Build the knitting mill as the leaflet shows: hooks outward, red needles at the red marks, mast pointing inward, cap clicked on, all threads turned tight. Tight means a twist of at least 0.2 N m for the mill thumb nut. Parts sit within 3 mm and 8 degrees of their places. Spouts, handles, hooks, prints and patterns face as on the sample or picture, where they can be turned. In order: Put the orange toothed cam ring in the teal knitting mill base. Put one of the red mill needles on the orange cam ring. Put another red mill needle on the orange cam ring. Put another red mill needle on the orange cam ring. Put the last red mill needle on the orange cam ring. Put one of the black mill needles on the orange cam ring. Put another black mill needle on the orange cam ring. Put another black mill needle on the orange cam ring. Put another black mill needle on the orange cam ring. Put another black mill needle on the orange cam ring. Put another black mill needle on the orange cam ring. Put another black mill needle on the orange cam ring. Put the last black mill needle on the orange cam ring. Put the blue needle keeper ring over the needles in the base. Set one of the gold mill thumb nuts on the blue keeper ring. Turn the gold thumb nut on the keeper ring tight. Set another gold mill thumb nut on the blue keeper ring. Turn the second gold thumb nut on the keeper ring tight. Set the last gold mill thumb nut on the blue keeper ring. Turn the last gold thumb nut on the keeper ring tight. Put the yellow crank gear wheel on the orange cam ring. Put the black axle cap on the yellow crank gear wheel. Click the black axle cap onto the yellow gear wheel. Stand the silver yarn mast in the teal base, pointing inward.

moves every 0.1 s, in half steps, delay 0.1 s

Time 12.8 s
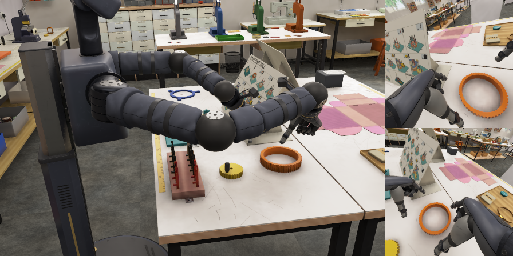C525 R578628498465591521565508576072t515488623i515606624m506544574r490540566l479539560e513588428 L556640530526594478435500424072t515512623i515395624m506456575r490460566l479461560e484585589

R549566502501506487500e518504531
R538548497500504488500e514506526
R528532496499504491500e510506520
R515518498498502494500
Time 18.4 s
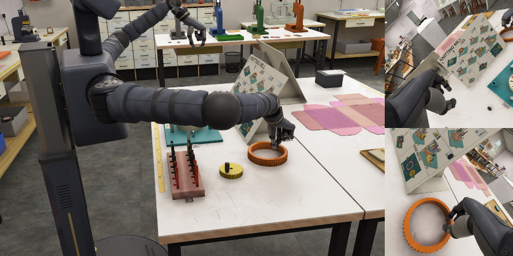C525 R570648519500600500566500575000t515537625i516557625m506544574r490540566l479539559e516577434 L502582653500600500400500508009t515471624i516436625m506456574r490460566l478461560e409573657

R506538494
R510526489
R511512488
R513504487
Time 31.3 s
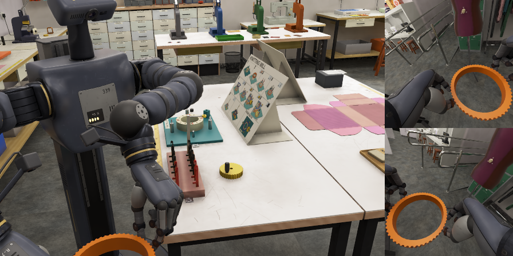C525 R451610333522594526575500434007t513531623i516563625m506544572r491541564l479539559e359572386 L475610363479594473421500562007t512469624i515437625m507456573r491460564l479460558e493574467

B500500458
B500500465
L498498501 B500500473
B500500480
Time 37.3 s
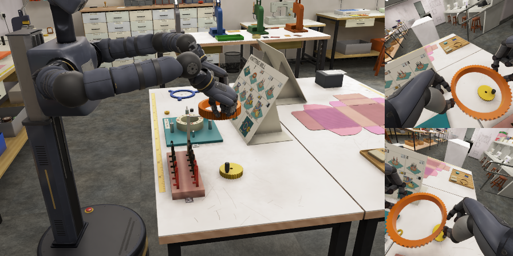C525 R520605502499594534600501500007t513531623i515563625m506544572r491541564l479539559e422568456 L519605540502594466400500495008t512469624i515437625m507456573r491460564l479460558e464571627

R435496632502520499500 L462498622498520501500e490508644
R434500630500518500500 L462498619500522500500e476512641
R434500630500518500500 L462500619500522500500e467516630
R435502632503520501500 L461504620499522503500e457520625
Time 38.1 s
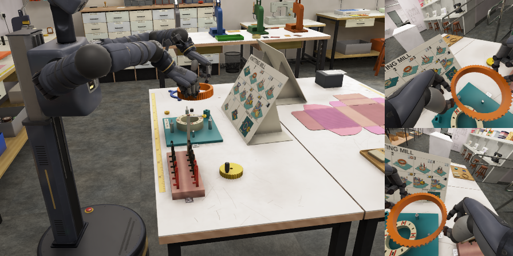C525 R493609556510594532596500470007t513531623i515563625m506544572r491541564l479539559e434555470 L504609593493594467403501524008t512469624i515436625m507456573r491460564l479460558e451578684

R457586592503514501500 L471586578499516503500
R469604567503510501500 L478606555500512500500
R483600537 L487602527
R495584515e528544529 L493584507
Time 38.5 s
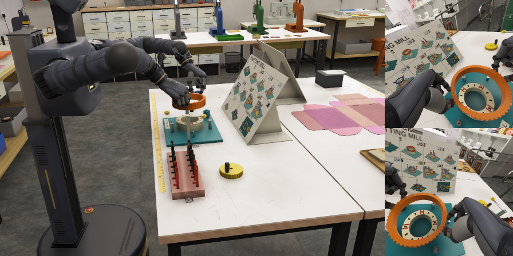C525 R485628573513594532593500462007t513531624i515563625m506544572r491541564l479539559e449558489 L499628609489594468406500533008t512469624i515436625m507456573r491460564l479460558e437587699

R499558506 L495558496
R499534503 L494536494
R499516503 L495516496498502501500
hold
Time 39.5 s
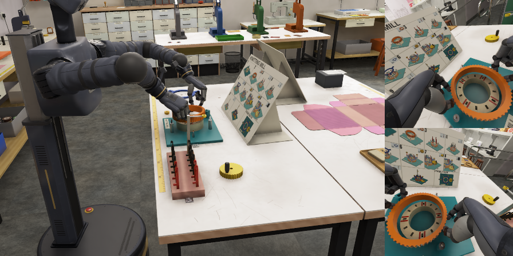C525 R484640574513594532592501462008t513531624i515563625m506544572r491541564l479539559e454566493 L498640610488594468406500534008t512469624i515436625m507456573r491460564l479460558e435593700

R506510498 L501512490
R504510500 L500512493499502503500
R502510503 L497512495
R500516504 L495516496
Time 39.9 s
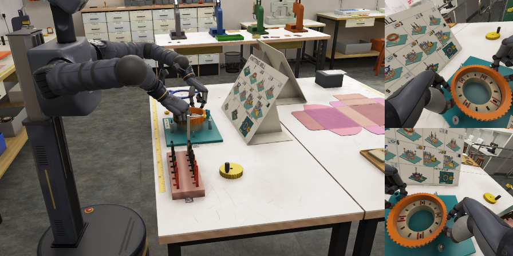C525 R485643573511594533592502462008t513531624i515563625m506544572r491541564l479539559e454568492 L499643609486594469406498534008t512469624i515436625m507456573r491460564l479460559e437594699

R500522504 L497520495
R502526503e505514508 L497526495e502504496
R502528503e506514506 L497530495
R502526503e505516508 L497526495
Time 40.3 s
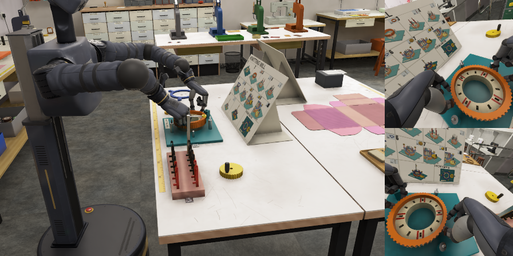C525 R485647573511594533592502462008t513531624i515563625m506544572r491541564l479539559e455571493 L499647609486594469406497534008t512469624i515436625m507456573r491460564l479460558e437596699

R502518503 L496520493
R502510503 L497510495
hold
R499500503 L494500494500500500500
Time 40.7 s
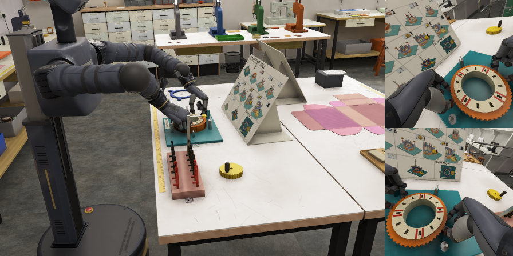C525 R485651573511594532592502462008t513531623i515563625m506544572r491541564l479539559e455573494 L499651609486594469406497534008t512469624i515437625m507456573r491460564l479460559e437597698

hold
hold
R500498496t502503500i500496499 L499498503t503496500i500503500
R496490490t503508499i501492498m500500499l500500499 L504492510t504492498i501507498m500500499l500500499
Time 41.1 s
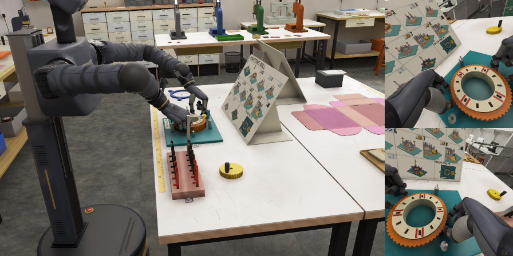C525 R485651573511594533592502462007t513531623i515563625m506544572r491541564l479539559e455573494 L499651609487594469406498534008t512469624i515436625m507456573r491460564l479460558e437597698

R496468490t503512498i502489497m500500497r499500497l500500497 L504468510t503488497i501511497m500500497r500500497l500500498
R498446494t501508498m500500497l501500497e488460489 L502444506i501508498l500500497
R498446497t500494502i499506502m500500502r500500502l500500502 L499444503i501505499m500500497r500500497
R499458498m500499504r500499503 L498460501t500509502i499493502m500501503r500500502l500501503
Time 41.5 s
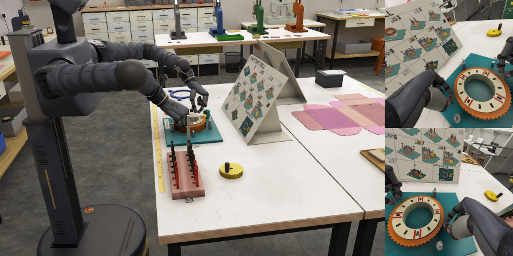C525 R485645572511594533592502462000t516541622i517553623m507544570r490541562l479539556e453569491 L500645610486594469406498534000t516459622i517446623m507456570r491460562l479460556e436595699

R500478500r500499503l500500502 L500480500l501501503
Rm500500502r500500502l500500501 Li499494502
Lm499499502r500500502l500500501
R500500500
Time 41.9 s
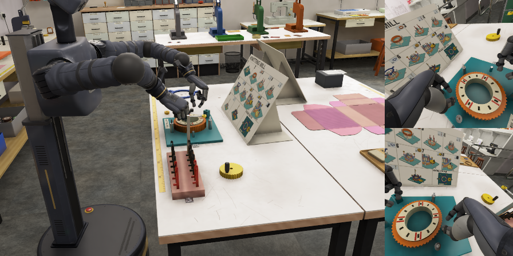C525 R484639571511594533592502462005t515533625i516561625m507543574r490540566l478539559e452565490 L500639611486594469406497534003t515467624i516440625m507457573r491460564l479461559e436593700

hold
hold
R499484498t500498500i500502500 L500484504
R500464496 L501466513502500499500
R500436486498504501500 L501440535505502497500
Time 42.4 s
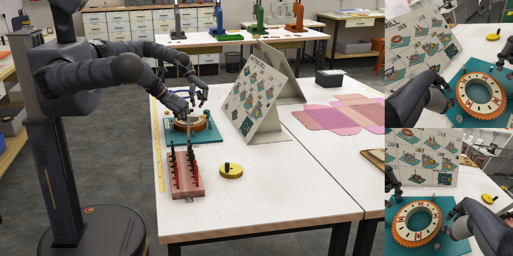C525 R484638571511594533592502462006t515532625i516562626m507543574r490540566l478539560e452565490 L500638611486594469406497534005t516468624i516439625m506456574r491460565l479461559e436592700

R498416471496510500500e470446476 L499422558510504496500
R498410444496518500500e457444463 L500412578511504495500
R498416423492524503500e450452456 L501412587513506494500
R500434403490530504500e446464449 L502412589515506493500
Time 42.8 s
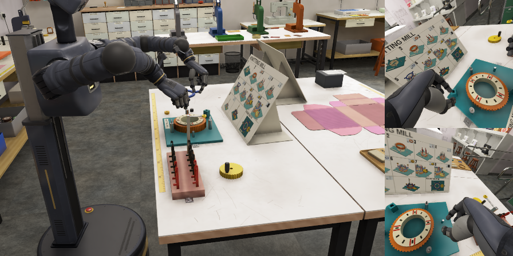C525 R484622564513594530589502455008t515530625i516563625m507544575r490540566l478539560e445555484 L500623623489596475407498536005t516468624i516439625m506456574r491460565l479461559e431585705

R501452390489534505500e447478446 L505412589515506493500
R501468383490538506500e449490447 L505412589513504494500
R500478381490538506500e452498450 L503412590513504494500
R501488379490538506500e452504455 L503412590515506493500
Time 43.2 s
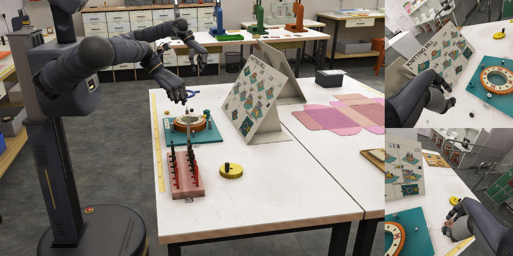C525 R484611541516597520576501434008t515530625i516563626m507544575r490540566l478539560e434550473 L501604643493599485408499539005t516468624i516439625m506456574r491460565l479461559e423579709

R501496379489540509500 L503414590515506493500
R501500379490540511500 L503420586513504494500
R502502377491538508500 L503432579511504495500
R502508377492538510500e463520469 L502464558510504496500
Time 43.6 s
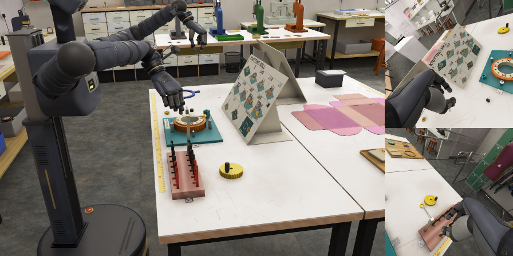C525 R484609515514599509554500416008t515530625i516563626m507544575r490540566l478539560e424552463 L502585663498600495410500543005t516468624i516439625m506456574r491460565l479461559e420574711

R502514377492540510500e469518474 L501492535507502496500
R502522380492538510500e476524477 L501506516
R502534385493536512500e480524480
R502554392495534510500e488528484
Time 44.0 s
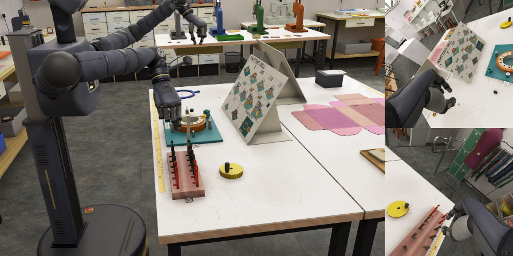C525 R484612488508600501528498404008t515530625i516563626m507544575r490540566l478539560e416557456 L502581672500600500410501545005t516468624i516439625m506456574r491460565l479461559e419573711

R502570406495530508500e498530489 L502500499
R503582438496520505500
R502584470498510504500
R501566490
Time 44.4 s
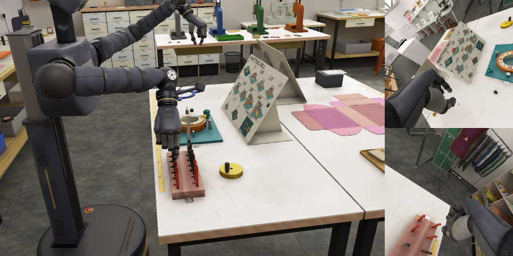C525 R484626468501600497507497400008t515530625i516563626m507544575r490540566l478539560e415564453 L502581672500600500410500544005t516468624i516439625m506456574r491460565l479461559e419573711

R499540498
R498518501
hold
hold
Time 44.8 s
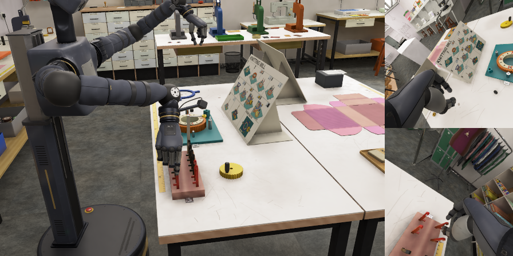C525 R484636467500600496505496400008t515530625i516563626m507544575r490540566l478539560e417567453 L502581672500600500410500544005t516468624i516439625m506456574r491460565l479461559e419573711

hold
Rt500504499i500497499m500500499r500500499
R501500502t500507498i500494498m500500497r500500497l501500498
Rt500505500i500496500m499500500r499500500l501500500
Rr500500501
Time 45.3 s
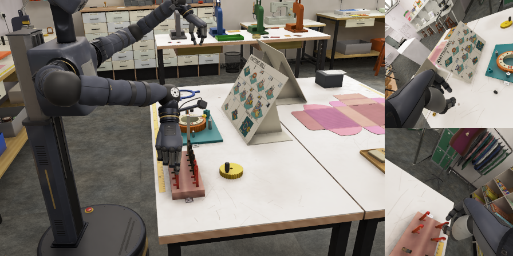C525 R485636467500600496505496400001t515535623i516559624m507544573r490540565l479539559e417567453 L502581672500600500410500544005t516468624i516439625m506456574r491460565l479461559e419573711

Rt500501501i500499501l500500501
Rt500504500i501496500
Rt500505500
Rt500505500i500496500
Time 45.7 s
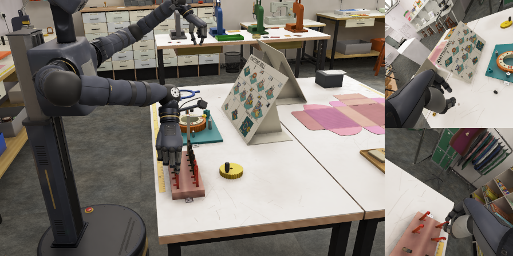C525 R485636467500600496505496400000t515538624i516556625m506544574r490540566l479539560e417567453 L502581672500600500410500544005t516468624i516439625m506456574r491460565l479461559e419573711

Rt500501500i500499500
Rt500504498i500495498m501500499r500500499l500500499
Rt501506497i501493497m501500497r500500497l501500497
Rt501508497i501492497
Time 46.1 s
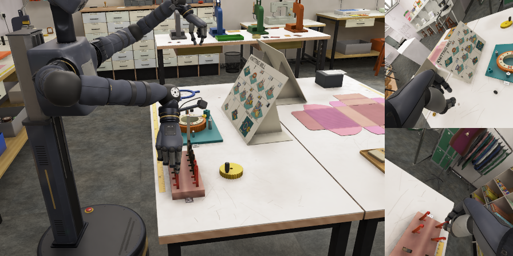C525 R485636467500600496505496400000t515539624i516555625m506544574r490540565l479539559e417567453 L502581672500600500410500544005t516468624i516439625m506456574r491460565l479461559e419573711

Ri501493498m500500497r500500497l501500497
Rm500500497r500500497
Rm500500497r500500497l500500498
hold
R500496500m500500497r500501498l500501498
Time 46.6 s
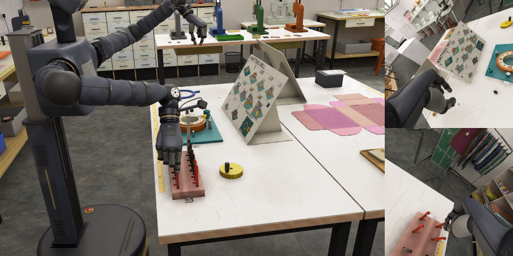C525 R485636467500600496505496400000t515540624i516555625m507544569r490540561l479539555e417567453 L502581672500600500410500544005t516468624i516439625m506456574r491460565l479461559e419573711

R500484500
R498464501
R497432502m500501498r499501498l500501499e485476498
R490402504500498500500e477468498
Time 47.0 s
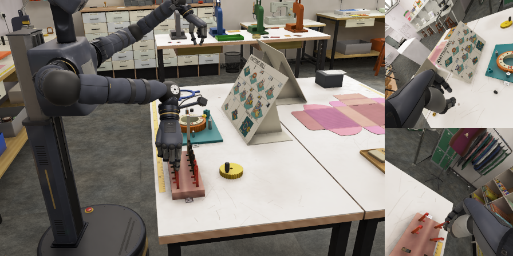C525 R485633467500600496505496400000t515540624i516554625m507544566r490541559l479540553e416566453 L502581672500600500410500544005t516468624i516439625m506456574r491460565l479461559e419573711

R472392516500488500500e464472492
R454402532500478500500e455480486
R444438562497466499500
R447478591497454499500
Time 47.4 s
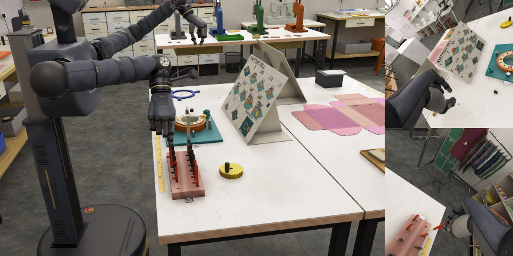C525 R479611471501600497514497401000t515540624i516555625m507545565r490541558l478541552e409561451 L502581672500600500410500544005t516468624i516439625m506456574r491460565l479461559e419573711

R471498611498448501500
R499502624498448501500e542468528
R515502631498450501500e559454543
R521500629500452500500e564456552
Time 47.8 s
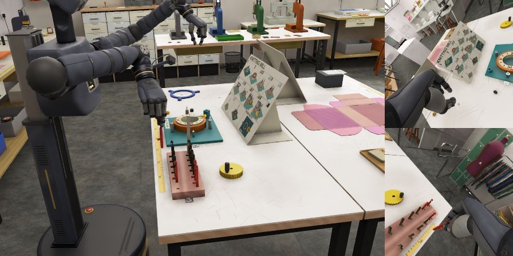C525 R472608493503600495548494413000t515540624i516555625m507545565r490541558l478541552e411557453 L502581672500600500410500544005t516468624i516439625m506456574r491460565l479461559e419573711

R526500626502452499500e565462558
R529502626502452499500e567470560
R530502625500452500500e566474567
R533502626500454500500e563480569
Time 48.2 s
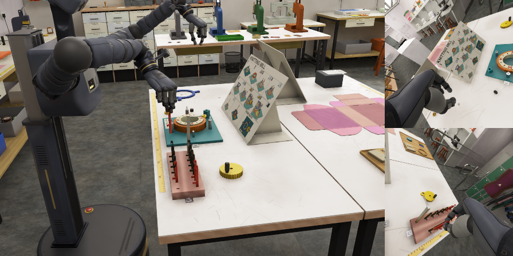C525 R478608521505600495576493435000t515540624i516554625m507545565r490541558l478541552e425548466 L502581672500600500410500544005t516468624i516439625m506456574r491460565l479461559e419573711

R534502628502454499500e559486569
R534502628502454499500e554492570
R533502626501452497500e550496570
R532508624503454498500e547504570
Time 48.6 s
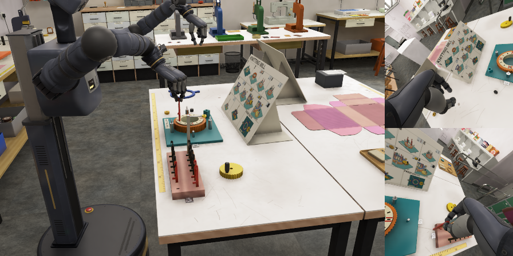C525 R485608548507600496593493465000t515540624i516554625m507545565r490541558l478541552e438545481 L502581672500600500410500544005t516468624i516439625m506456574r491460565l479461559e419573711

R534518623503454498500e549516569
R530534614502458499500e548526567
R521556581502470499500e540534551
R514570544503484498500e529540531
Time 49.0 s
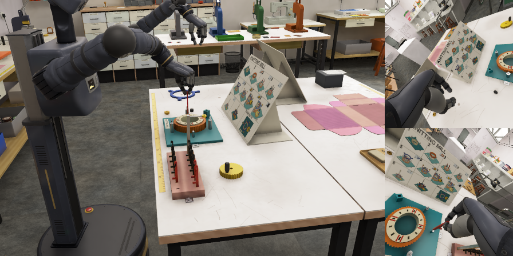C525 R491612574508600499600492498000t515540624i516554625m507545565r490541558l478541552e448547497 L502581672500600500410500544005t516468624i516439625m506456574r491460565l479461559e419573711

R506560517503492498500
R502540503502498499500
R500520500
hold
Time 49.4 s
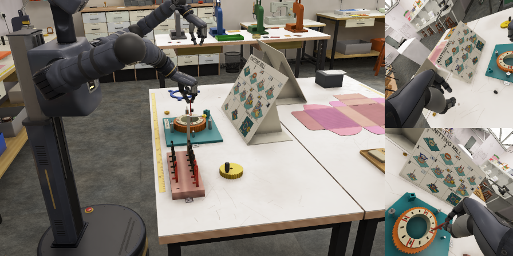C525 R493624579509600500599491505000t515540624i516554625m507545565r490541558l478541552e453554501 L502581672500600500410500544005t516468624i516439625m506456574r491460565l479461559e419573711

hold
hold
hold
R501504497
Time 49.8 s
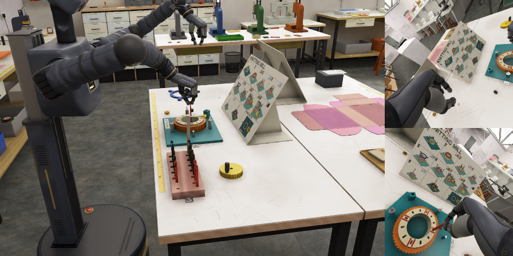C525 R493625580509600500599491505000t515540624i516554625m507545565r490541558l478541552e453554501 L502581672500600500410500544005t516468624i516439625m506456574r491460565l479461559e419573711

R501510497
R499514498
R499512498
R500508500
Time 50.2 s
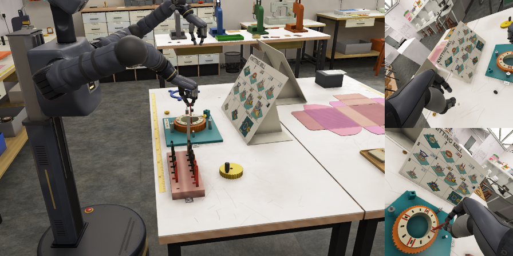C525 R493627579509600500599491505000t515540624i516554625m507545565r490541558l478541552e453555501 L502581672500600500410500544005t516468624i516439625m506456574r491460565l479461559e419573711

hold
hold
hold
R500512500
R500524500
